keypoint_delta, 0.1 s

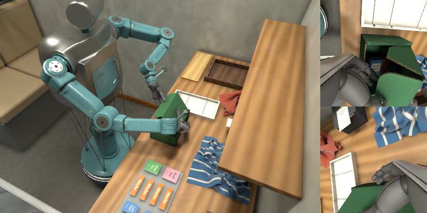R 121 863 783, 10 22 97, 51 83 -24, 78, tips 15 0 124, 21 93 126, 4 93 125. L 24 830 845, 42 2 -91, 3 -100 -1, 36, tips 14 -18 124, 21 -69 125, 3 -69 125. Base. Camera 965, 0 71 70, 100 0 0

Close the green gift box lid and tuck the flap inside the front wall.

R499500501502504499498496501t500501500i500500500m500498500 L503482498509542498482546511t502500500i500499500m501499500
